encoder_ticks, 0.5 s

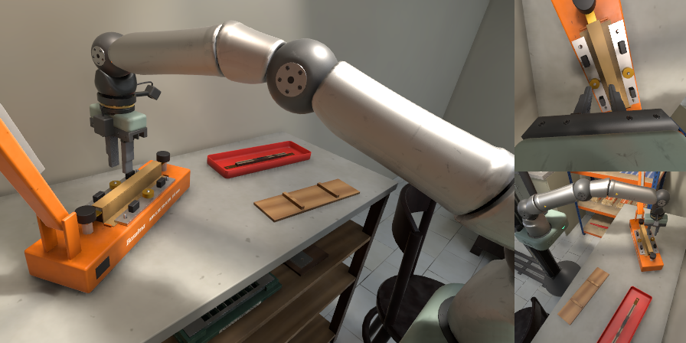R joints -17 64 3 37 -2 78 92, 727 224 132, 1 1 -100, -96 -29 -1, 31. Torso joints 547. Base. Camera 107 484 465, 59 -67 -45, -70 -71 13
1852,2781,2078,2466,2021,2936,3097,31,547,0,0,2048

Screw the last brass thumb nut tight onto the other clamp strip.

1916,2559,2145,2775,1978,2862,2744,110,547,0,0,2048
